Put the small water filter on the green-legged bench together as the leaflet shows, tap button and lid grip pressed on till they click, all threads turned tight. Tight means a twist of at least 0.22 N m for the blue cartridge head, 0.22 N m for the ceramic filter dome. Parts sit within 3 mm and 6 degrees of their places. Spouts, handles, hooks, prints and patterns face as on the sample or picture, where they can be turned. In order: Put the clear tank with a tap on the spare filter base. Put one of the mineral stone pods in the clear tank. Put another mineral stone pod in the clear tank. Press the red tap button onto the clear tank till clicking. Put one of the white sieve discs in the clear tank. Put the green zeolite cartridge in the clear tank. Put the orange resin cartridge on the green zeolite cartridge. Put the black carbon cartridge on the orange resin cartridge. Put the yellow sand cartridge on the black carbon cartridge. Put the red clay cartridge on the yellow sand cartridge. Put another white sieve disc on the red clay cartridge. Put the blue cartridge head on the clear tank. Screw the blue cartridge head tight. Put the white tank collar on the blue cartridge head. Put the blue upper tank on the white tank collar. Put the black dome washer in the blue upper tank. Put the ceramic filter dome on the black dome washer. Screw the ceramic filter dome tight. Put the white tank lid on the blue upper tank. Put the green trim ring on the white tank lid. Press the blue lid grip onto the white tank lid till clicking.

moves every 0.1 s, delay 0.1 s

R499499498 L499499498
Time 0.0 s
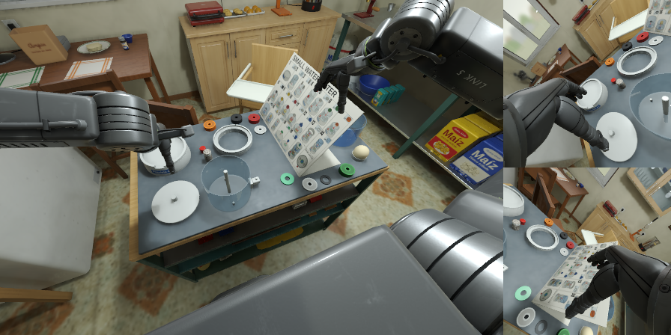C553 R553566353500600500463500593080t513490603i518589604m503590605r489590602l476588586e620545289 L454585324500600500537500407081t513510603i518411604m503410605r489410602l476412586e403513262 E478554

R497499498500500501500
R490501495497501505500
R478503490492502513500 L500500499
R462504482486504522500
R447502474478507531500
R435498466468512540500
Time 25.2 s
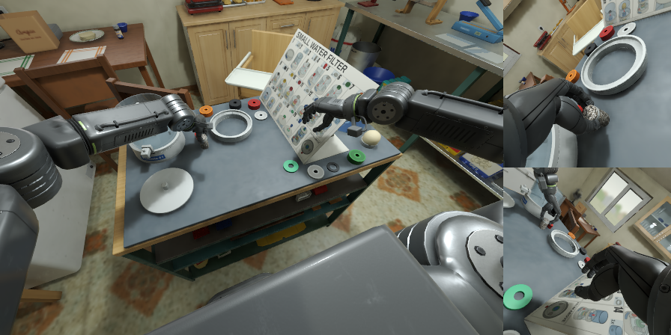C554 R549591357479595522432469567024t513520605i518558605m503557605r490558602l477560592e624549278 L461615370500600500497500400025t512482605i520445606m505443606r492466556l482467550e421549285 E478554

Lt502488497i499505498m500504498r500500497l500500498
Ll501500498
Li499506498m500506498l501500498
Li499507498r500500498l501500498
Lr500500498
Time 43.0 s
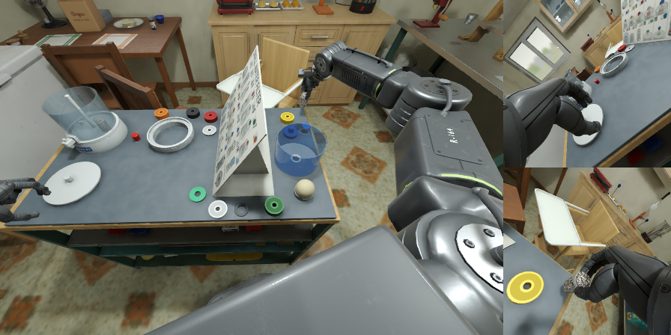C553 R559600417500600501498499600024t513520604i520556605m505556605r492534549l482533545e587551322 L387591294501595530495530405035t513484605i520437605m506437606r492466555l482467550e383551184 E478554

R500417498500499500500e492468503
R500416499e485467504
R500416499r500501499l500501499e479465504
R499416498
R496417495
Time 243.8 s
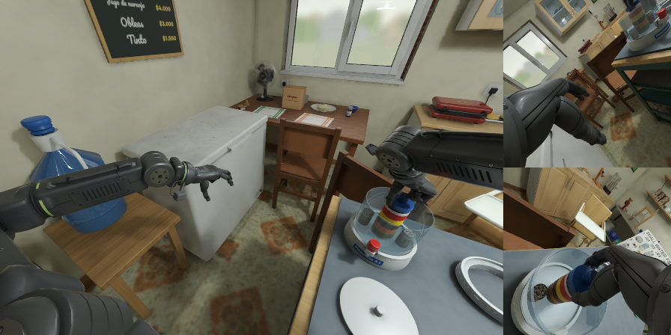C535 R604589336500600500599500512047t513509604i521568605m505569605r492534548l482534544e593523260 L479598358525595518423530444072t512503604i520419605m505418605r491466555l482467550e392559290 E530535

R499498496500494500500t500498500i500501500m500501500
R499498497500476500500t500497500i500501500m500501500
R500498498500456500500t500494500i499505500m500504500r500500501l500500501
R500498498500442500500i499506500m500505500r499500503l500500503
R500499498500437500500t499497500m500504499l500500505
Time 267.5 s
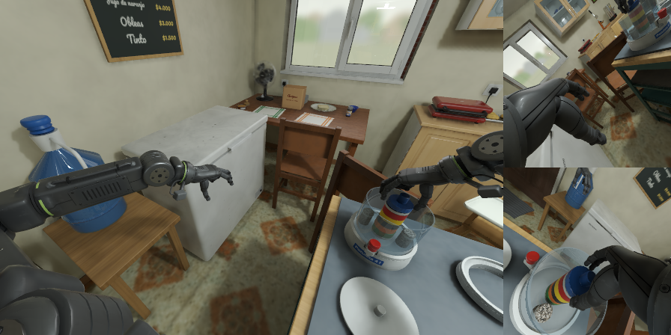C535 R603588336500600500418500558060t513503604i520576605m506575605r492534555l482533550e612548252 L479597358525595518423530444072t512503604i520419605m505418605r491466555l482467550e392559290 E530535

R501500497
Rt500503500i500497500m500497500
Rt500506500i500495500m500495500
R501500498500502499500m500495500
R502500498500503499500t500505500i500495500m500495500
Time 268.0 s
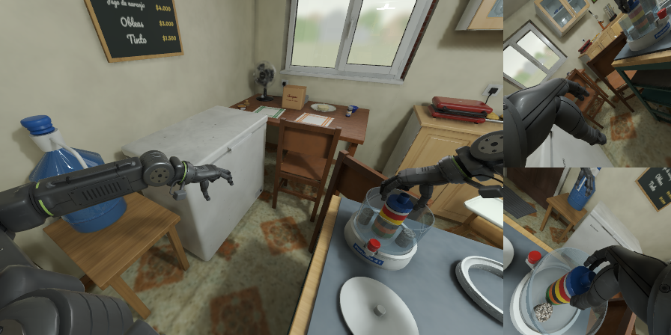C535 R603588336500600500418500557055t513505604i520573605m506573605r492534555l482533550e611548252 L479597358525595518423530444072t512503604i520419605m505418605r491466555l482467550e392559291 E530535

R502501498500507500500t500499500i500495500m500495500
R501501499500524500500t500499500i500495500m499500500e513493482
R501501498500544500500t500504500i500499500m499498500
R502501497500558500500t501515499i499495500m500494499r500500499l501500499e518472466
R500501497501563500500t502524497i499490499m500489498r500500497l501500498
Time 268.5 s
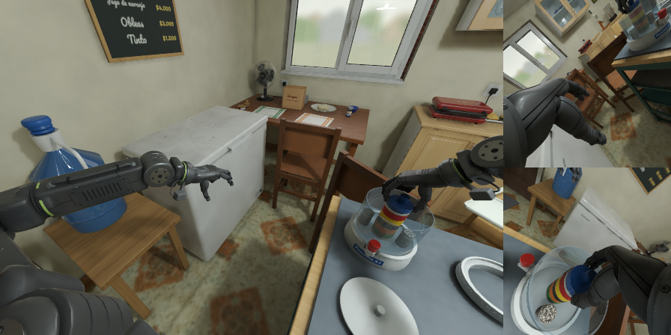C535 R604590336501600499435502576050t512506604i520568605m505570605r492534555l482533550e616546246 L479598358525595518423530444072t512503604i520419605m505418605r491466555l482467550e392559290 E530535

R499501498502565500500t502524496i498487498m500488497
R498501498502565500500t503524496i498484498m500486497l501500498e484453501
R499501498502565500500r500500498l501500498e479464513
R500500498502565500500i499485498r500500498
R500500499502566499500t505524496r500500498l500500498
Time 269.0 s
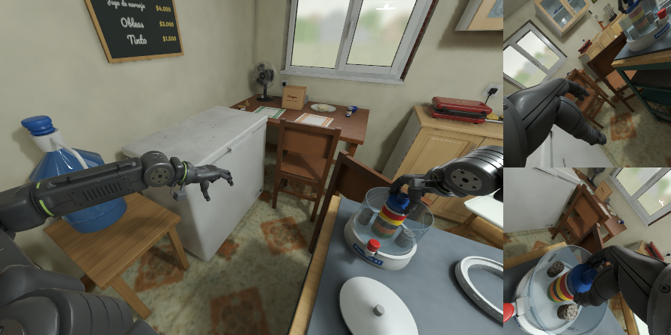C535 R604590336500600498526502597046t510510604i520569605m505569605r492534552l483533547e614529242 L479598358525595518423530444072t512503604i520419605m505418605r491466555l482467550e392559291 E530535

R500500499501566499500
R500501499501566498500r500500498l500500498e457494543
R499501499500562498500e454498542
R499500499500544498500
Rt505525495r500501498l500501499
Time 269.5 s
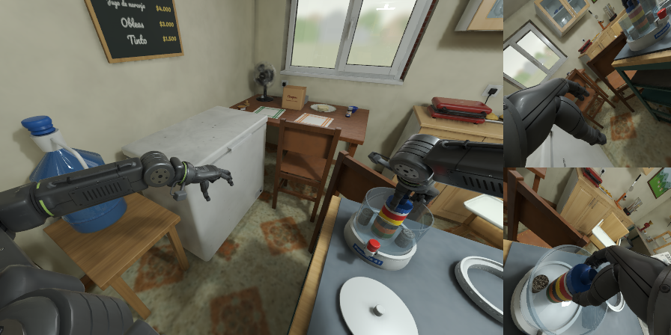C535 R604590336499600500595501532046t511510604i521568605m505568605r492533549l482533544e599524257 L479598358525595518423530444072t512503604i520419605m505418605r491466555l482467550e392559291 E530535

R500500499500508499500
R500500498
hold
Rt503519497i498489498m500490498r500501500l500501500
R500500500501499500500t501506500i499496500m500497500l500501500
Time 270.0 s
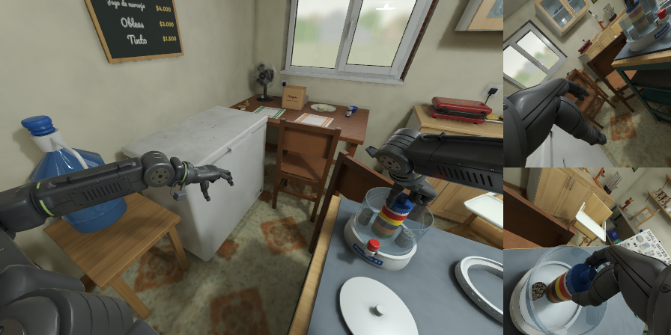C535 R604590336500600499599500513046t512510604i521568605m505569605r492534548l482534543e595525260 L479598358525595518423530444072t512503604i520419605m505418605r491466555l482467550e392559291 E530535

R499499500t500499500i500501500m500501500r500499500l500499500
R499498500501498500500t500499500m500501500r500499500l500499500
R499498500500494499500t500498500i500501500m500501500
R499498500500476499500t500498500i500502500m500502500
R500498500500456500500t500494500i500505500m501505500r500500501l500500501e526493473
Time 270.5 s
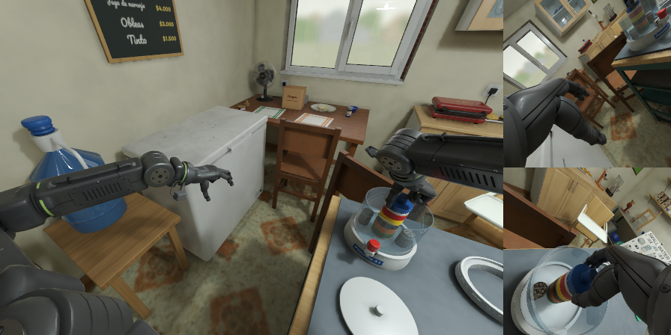C535 R604590336501600500598499518051t512507604i521570606m504572606r492534548l482534543e595524260 L479598358525595518423530444072t512503604i520419605m505418605r491466555l482467550e392559291 E530535

R500499498500442501500i500505500m501506500r500499502l501499502e540503463
R500498497500436501500t501497500m501504500r500501504l501499504
R501498497500434500500i499501500m500501500r500500504
R501498499501434500500m500499500r500499503
R501499499501435500500r500500502l500500501
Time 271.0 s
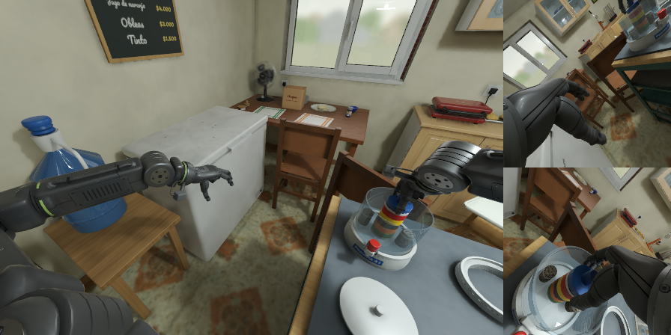C535 R603589336500600498548501588061t513503604i520576606m505577606r492534552l482532547e610526246 L479598358525595518423531444072t512503604i520419605m505418605r491466555l482467550e392559291 E530535

R501499499501435501500r500500502l500500502
R502499499501435501500
R502499499501435501500
R502500499501435502500r499500501l500500501e488534529
R500500499501438502500
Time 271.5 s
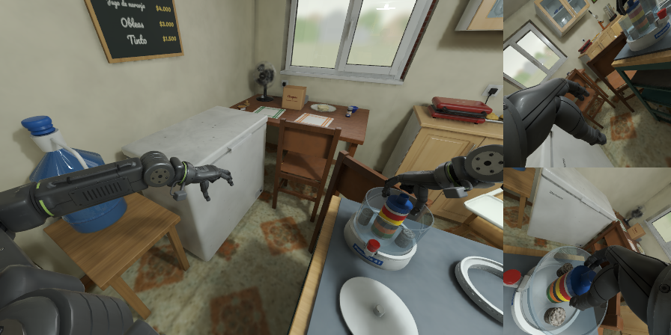C535 R604589336502600498454502589061t513503604i520575606m505576606r492533554l482532549e618542242 L479598358525595518423530444072t512503604i520419605m505418605r491466555l482467550e392559291 E530535

R498499499502455502500
hold
hold
hold
hold
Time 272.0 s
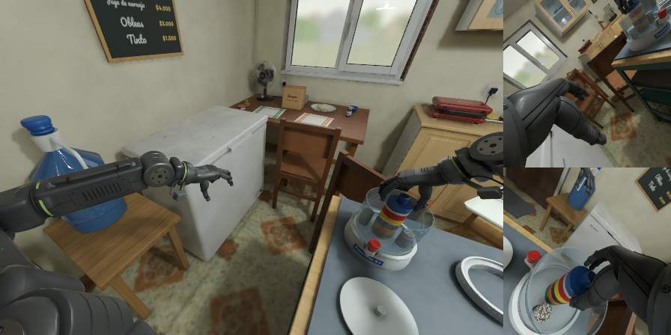C535 R603589336500600500418500557061t513502604i520575606m505576606r491533555l482532550e611549252 L479598358525595518423530444072t512503604i520419605m505418605r491466555l482467550e392559290 E530535

R501500498499501499500t500503500i500498500m500497500
R502500498499502499500t500506500i500496500m500495500
R502500498499503500500
R501499497500507500500t500501500i500496500m500495500e504495496
R501500498500523500500t500499500i500496500m500495500
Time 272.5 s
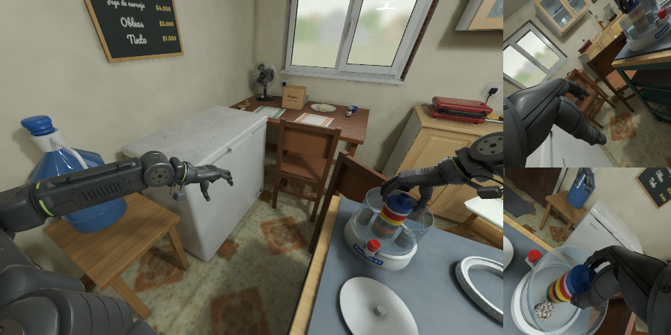C535 R604589336500600499419501559053t513506604i520572606m505572606r491533555l482532550e611548252 L479598358525595518423530444072t512503604i520419605m505418605r491466555l482467550e392559291 E530535

R501501498500542499500i500496500m500495500
R500501498501556499500t500502500i500500499m500499499e518474466
R500501497502561500500t500512500i499496500m500496499r500501499l500501499
R500501497502562501500t501521498i499491499m500491498r500500498l501500498e496454486
R500501498502562501500t502525496i499487499m500488497r500500497e486456500
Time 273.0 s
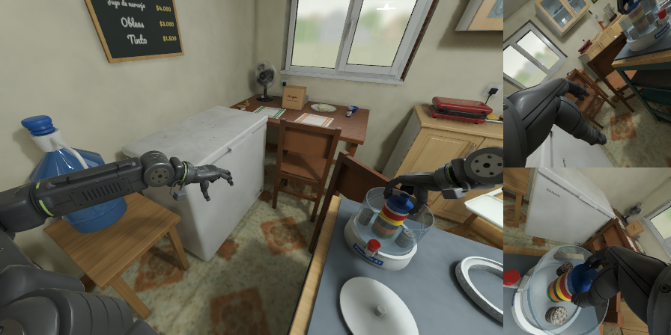C535 R604590336501600498475502597049t512508605i520570605m505569605r491534555l482533549e618540242 L479598358525595518423531444072t512503604i520419605m505418605r491466555l482467550e392559291 E530535

R500501498502563500500t502523496l501500498e481467511
R500501499501563499500t502524496i498485499m500485497r500500498l501500498
R501501499501563499500t502523496r500500498
R501501499501561499500t503523496i498485498r500500498l500500498e467488534
R501501498501551499500i498486498r500500498l500500498
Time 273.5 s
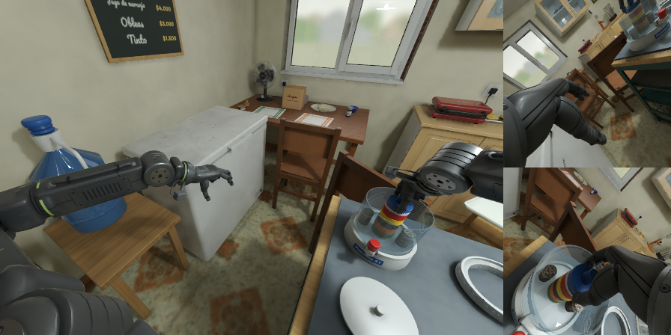C535 R604590336500600499564501577046t512510605i521569606m506569605r492533551l483533546e610525246 L479597358525595518423530444072t512503604i520419605m505418605r491466555l482467550e392559291 E530535

R500501498501539499500e472495527
R500501498500531499500r500501498l500501498
R500501498500527499500
R500501498500526499500
R500501498500524500500
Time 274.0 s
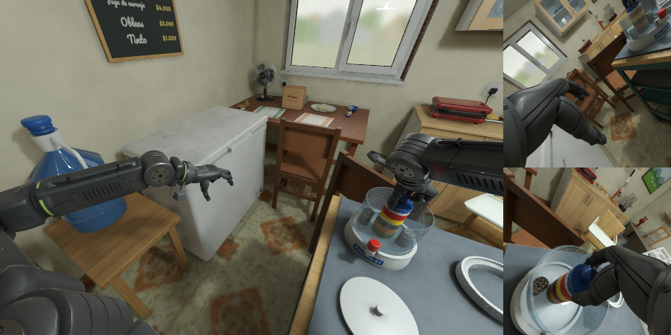C535 R604590336500600500595500531046t513509605i521569605m506568605r492534549l482534544e599523256 L479597358525595518423530444072t512503604i520419605m505418605r491466555l482467550e392559291 E530535

R500501498499517500500t502525495i498487498m499487497r500501499l500501499
R500501498499509500500
hold
hold
hold
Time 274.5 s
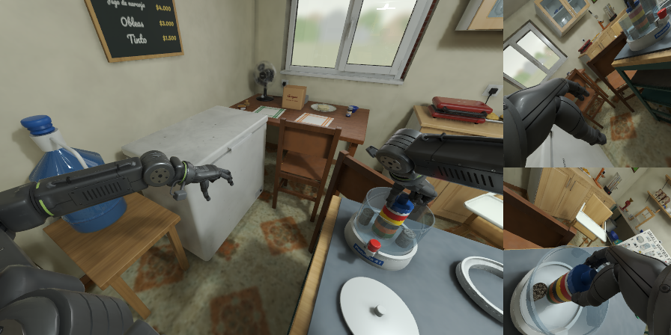C535 R604590336500600500599500513046t513509604i521568605m505568605r492535548l482535543e595525260 L479597358525595518423530444072t512503604i520419605m505418605r491466555l482467550e392559291 E530535

R499500498500499500500t501513499i499494500m500494499
R499499498t499500500i500499500m500499500
R499498498500498500500t500499500i500501500m500501500
R499498498500494500500t500498500i500501500m500501500
R499498498500476500500t500498500i500502500m500502500e512492486
R499498498500456501500t500498500i500502500m500502500
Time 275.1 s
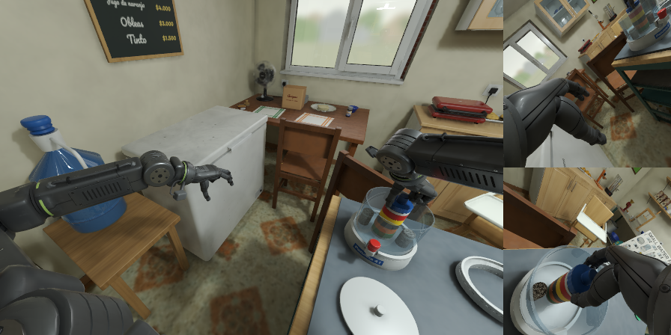C535 R604590336501600500599499516050t514507604i521571605m505570606r492535548l482535543e595525259 L479597358525595518423530444072t512503604i520419605m505418605r491466555l482467550e392559290 E530535

R499499498500442501500t499495500i500505500m500506500r500499503l500500502e539503464
R500499498500436501500t499497500i499504500m501506499l500499502
R500499499500435500500m501505499l501498505
R501498499501435500500m501501500r500500505l500499503
R501499499501435501500m500499500
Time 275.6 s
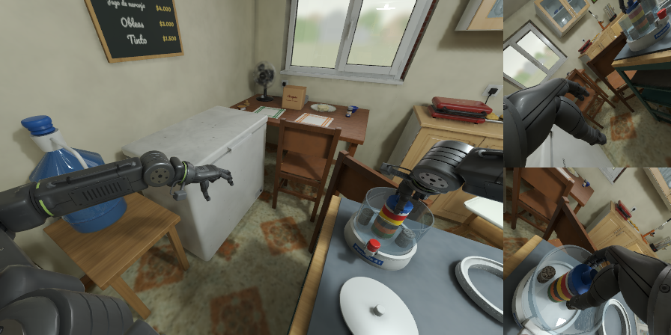C535 R603590336500600498557501582061t513503604i520575606m505577605r492534550l482534545e610526246 L479597358525595518423530444072t512503604i520419605m505418605r491466555l482467550e392559291 E530535

R501498499501435501500l500500501
R502499499501435501500r500500502l500500501
R502499499501435501500
R501500499501435502500l500500501e488532530
R500500499501438502500l501500502
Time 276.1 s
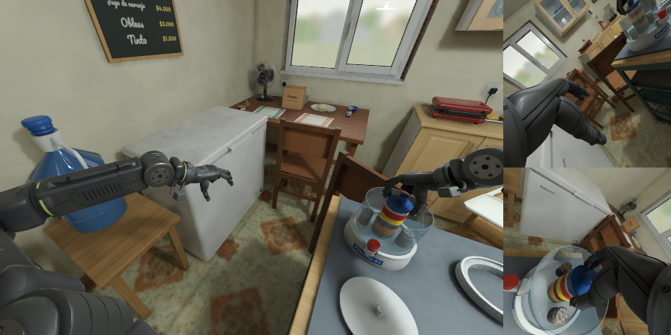C535 R604589336502600498463502593060t513503604i520575606m505576605r492534555l482533548e618542242 L479597358525595518423530444072t512503604i520419605m505418605r491466555l482467550e392559291 E530535

R498499499502456502500
R498499498501477501500
hold
R500500497500498500500
hold
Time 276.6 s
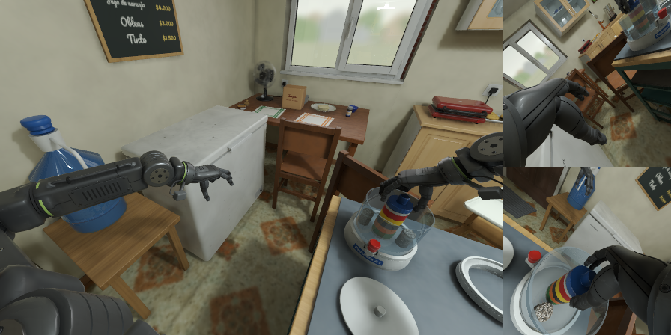C535 R604589336500600500418500557060t513503604i520576606m505576605r492534555l482533550e612548252 L479598358525595518423530444072t512503604i520419605m505418605r491466555l482467550e392559290 E530535

hold
R500499499500501500500t500503500i500498500m500497500
R500499499500502500500t500505500i500496500m500495500
R501499499500503500500t500505500m500495500
R501500499500503500500t500505500i500496500m500495500
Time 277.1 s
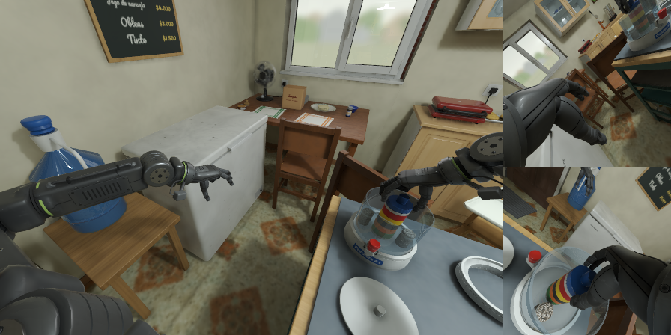C535 R604589336500600500418500557056t513505604i520574606m505574605r492534555l482533550e612548252 L479597358525595518423530444072t512503604i520419605m505418605r491466555l482467550e392559290 E530535

R501500499500503500500t500499500i500496500m500495500
R500499499500504500500t500499500i500496500m500495500
R500500499500512500500i500501500m500495500
R500501498500521500500t500510500i499497500m500497500r500500499e512493482
R501501498501527500500t501520498i499492499m500494498r500500497l500500498
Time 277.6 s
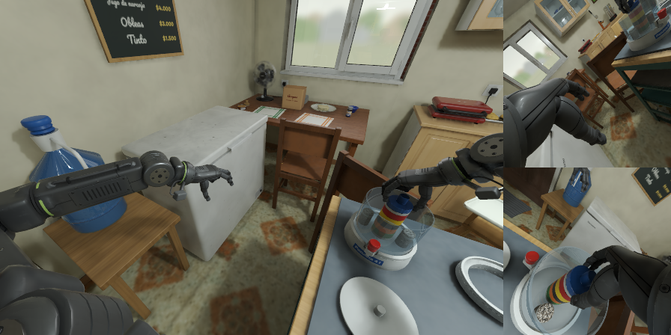C535 R604589336500600499423500563051t513505604i520570606m505567605r492534555l482533550e613548250 L479598358525595518423530444072t512503604i520419605m505418605r491466555l482467550e392559290 E530535

R501501498501529500500t502527496i499488499m500490497
R500501498501529500500t502524496m499488497
R500502499500529500500t503525496i499486498m499486497r500500498l501500498e505484486
R500502499500530500500r500500498
R500501499500530500500r500500498l500500498
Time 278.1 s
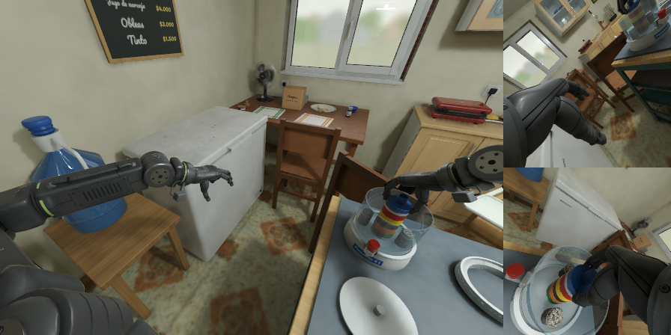C535 R604590336500600500456500590046t512509604i520569605m505567605r492534552l482533548e618543242 L479598358525595518423530444072t512503604i520419605m505418605r491466555l482467550e392559291 E530535

R500501498500530500500e496476495
R500501498500530500500i499488498r500500498l500500498
R500501498500530500500
R500501498500530500500
R500501498500530500500r500501498l500501498
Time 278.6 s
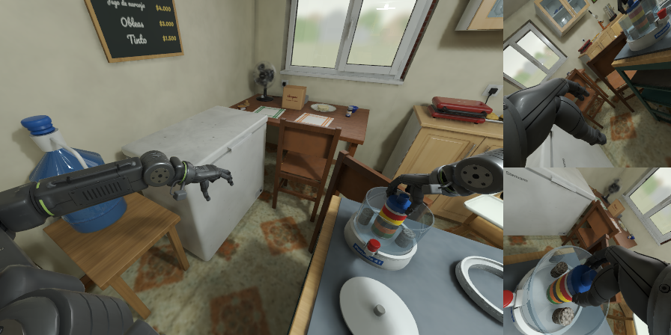C535 R604590336500600500500500600046t511509604i520568605m505567605r492534550l482533545e616532240 L479597358525595518423530444072t512503604i520419605m505418605r491466555l482467550e392559291 E530535

R500501498500530500500e490489509
R500501498500530500500
R500501498500530500500
R500501498500530499500t505525496i499487499r499501499l500501500
R499501498500530499500
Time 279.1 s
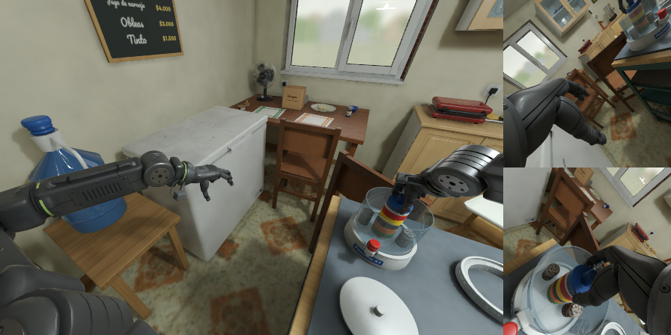C535 R604590336500600500544500590046t511509605i520569605m505567605r492535548l482534543e611526243 L479598358525595518423530444072t512503604i520419605m505418605r491466555l482467550e392559291 E530535

R499501498500530499500
R499501499500530500500
R499501499500530500500
R499502499500530500500
R499502499500530500500
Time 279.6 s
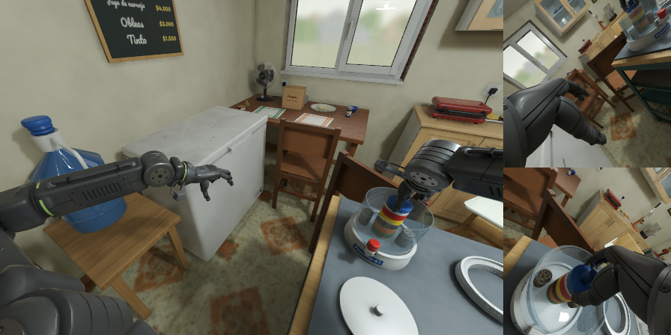C535 R604590336500600500579500562046t513509605i519569605m505567605r491535547l482535543e605524250 L479597358525595518423530444072t512503604i520419605m505418605r491466555l482467550e392559291 E530535

R499502499499530500500
R499502499499530500500e475501523
R499501499499529500500
R498501499500520499500
hold
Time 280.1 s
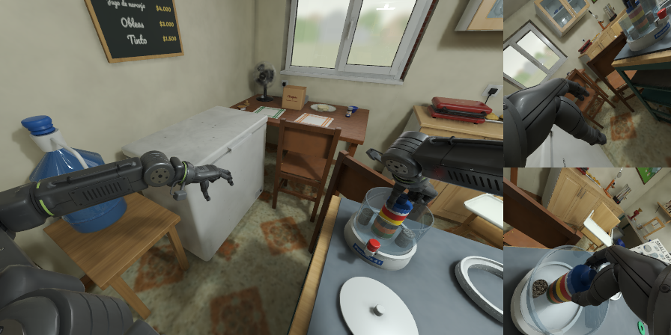C535 R604590336500600500598500521046t513509605i519569605m505567605r491535547l482535543e597525259 L479597358525595518423530444072t512503604i520419605m505418605r491466555l482467550e392559291 E530535

Re494500505
hold
hold
hold
R499501499499499501500t502519497i500490499m500489498r500501500
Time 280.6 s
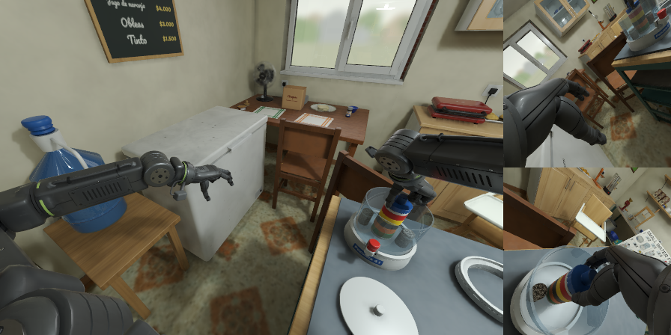C535 R604590336501600500599499513046t513509605i519569605m505567605r491535547l482535543e594525261 L479598358525595518423530444072t512503604i520419605m505418605r491466555l482467550e392559291 E530535

R498500499499498501500t501506500i500496500m500496500r500501500
R498500499499497501500t500499500i500501500m500501500r500499500
R497499499499494501500t500499500i500501500m500501500r500499500
R498499499500476501500t500498500i500501500m500501500
R499499499500456501500t500498500i500501500m500501500e527494473
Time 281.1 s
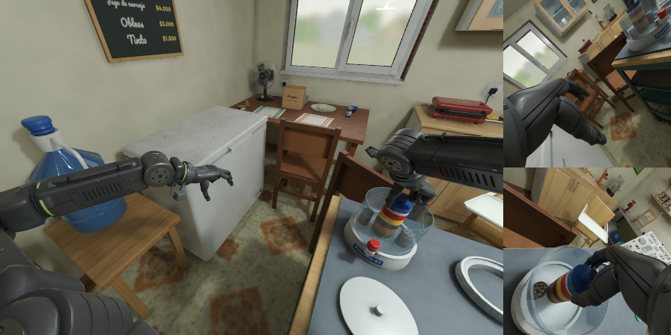C535 R604590336500600499598500518051t513508605i519572605m505570606r491535547l482535543e595524260 L479598358525595518423530444072t512503604i520419605m505418605r491466555l482467550e392559291 E530535

R499499498500442501500t500494500i500505500m500505500r500500501l500499501e540504464
R499498497500436501500t500496500m500506500r500498502l500500502
R500498498501435501500i500502500m500505499r500499505l500498504
R501498499501435501500l500499502
R501499499502435501500m501500500r500500503l501498503
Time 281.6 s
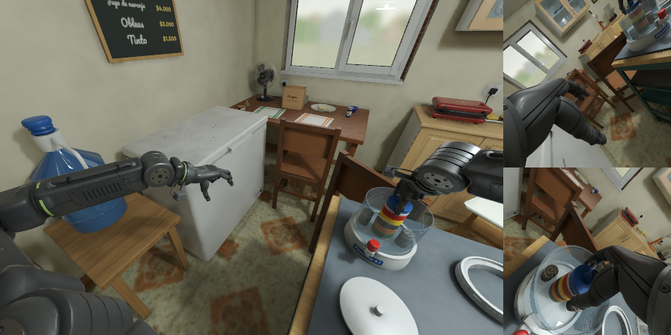C535 R603590336499600498548502588061t513503605i519576606m505577605r492533551l482534546e610526246 L479598358525595518423531444072t512503604i520419605m505418605r491466555l482467550e392559291 E530535

R502499499502435501500m500499500r500500502l501499503
R503499499502435501500r500500502
R503499499502435501500m500499500
R502500499501435502500r500500502l500500501e487533529
R500500499501438502500
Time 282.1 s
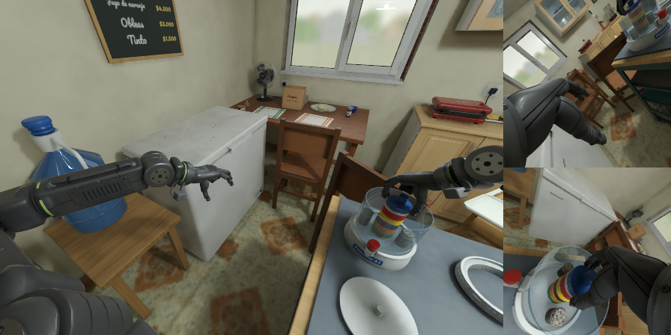C535 R604590336501600498454502589060t513503605i519575606m505576605r492534554l482532549e618543242 L479598358525595518423530444072t512503604i520419605m505418605r491466555l482467550e392559291 E530535

R498499499502455502500
R497499498
hold
hold
hold
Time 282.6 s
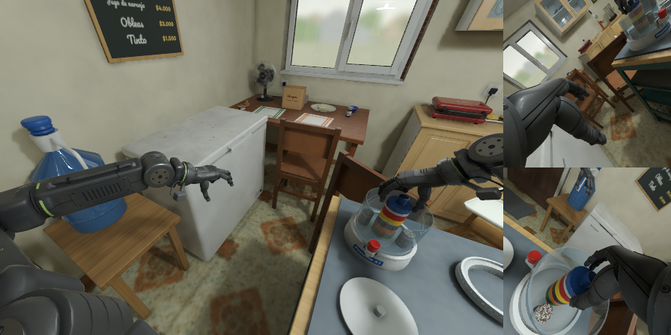C535 R603590336499600500418499557060t513503605i519575606m505576605r492534555l482532550e611549252 L479598358525595518423530444072t512503604i520419605m505418605r491466555l482467550e392559290 E530535

R501500499t500502500i501498500m500497500
R501500499500501499500t500504500i501496500m500495500
R501499498500502499500t500504500m500495500
R501499498500503499500t500504500i500496500m500495500
R501499498500503500500t500504500i500496500m500495500
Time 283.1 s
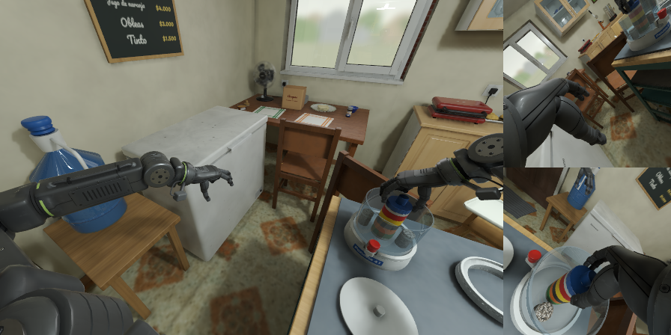C535 R604590336500600499419501558052t513506605i520571606m505570605r492534555l482532550e612549252 L479598358525595518423530444072t512503604i520419605m505418605r491466555l482467550e392559291 E530535

R502499498500505500500t500504500i500496500m500495500
R501500498500512500500t500499500i500495500m500500501e507495489
R501500498500520500500t500503500i499499500m500498500
R501500498501520500500t501513499i499495499m500493498r500501498l500501499
R501500498501516500500t502523497i499491499m499488497r500500497l501500498
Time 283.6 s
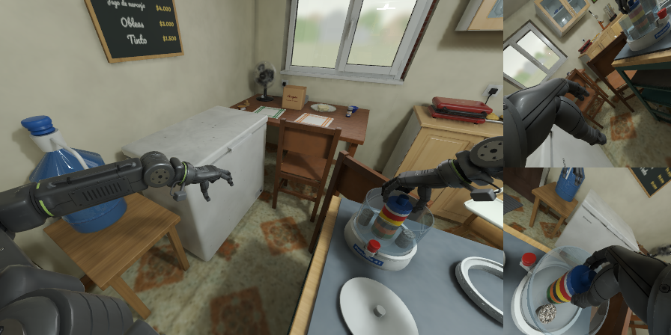C535 R604590336500600499429501571049t512507605i520569606m506569606r492534555l482532550e614548249 L479598358525595518423530444072t512503604i520419605m505418605r491466555l482467550e392559290 E530535

R501501498501512500500t502525496i499488499m499487497
R500501498500511500500t502525495i499487498m499485496r500500498l501500498
R500501498500510500500r500500498l501500498
R500501499500510500500r500500498
R501501498500510500500r500500498l500500498e501492497
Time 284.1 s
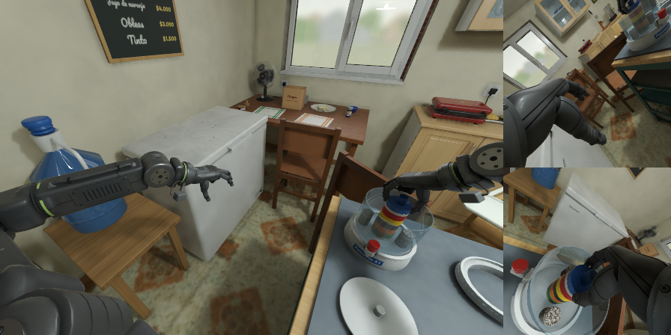C535 R604590336500600500444501583046t512509604i520568605m505569605r492534551l483533547e617546244 L479598358525595518423530444072t512503604i520419605m505418605r491466555l482467550e392559291 E530535

R501501498500510500500
R501501498500510500500r500500498l500500498
R501501498500510500500
R501501498500510500500
R501502498501509500500
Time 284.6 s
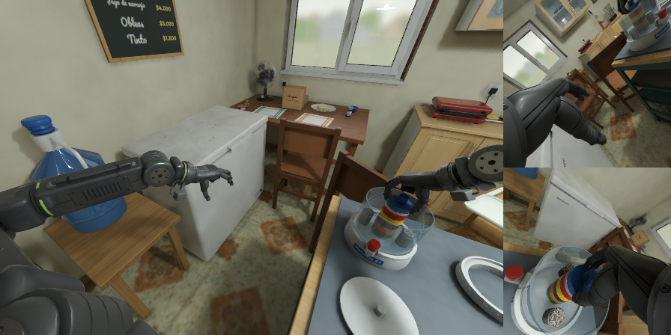C535 R604590336500600499457501590046t512509604i520568605m505568605r492533549l482533544e618542242 L479597358525595518423530444072t512503604i520419605m505418605r491466555l482467550e392559291 E530535

R501502498500510500500r500501499l500501499
R501502498500510500500
R501501498500510500500
R501501498500510500500
R501502498500510500500r499501499l500501500
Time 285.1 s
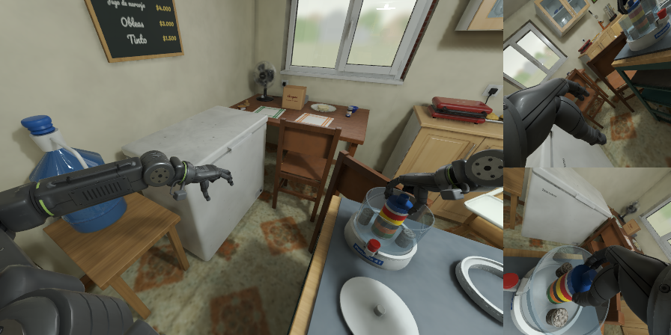C535 R604590336500600500471500596046t512509604i520568605m505569605r492534548l482534543e618539241 L479597358525595518423530444072t512503604i520419605m505418605r491466555l482467550e392559291 E530535

R501502498500511500500
R501502498500516500500
R500501498500522500500e494481501
R500501498500521500500
R500501498500516500500
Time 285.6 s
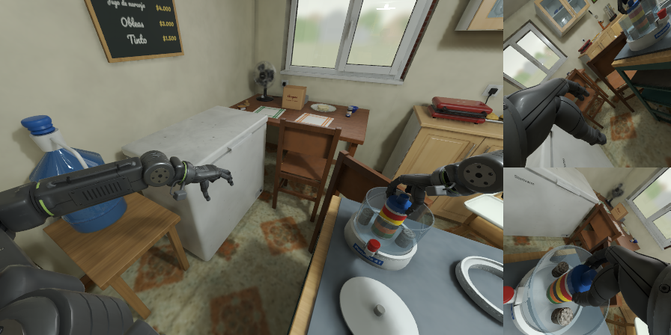C535 R604590336500600500494500600046t512509604i520568605m505569605r491535547l482535543e617535240 L479597358525595518423530444072t512503604i520419605m505418605r491466555l482467550e392559291 E530535

R501502498500512500500
R501501498500511500500
R501501498500510500500
R500501498500510500500
R500501498500510499500
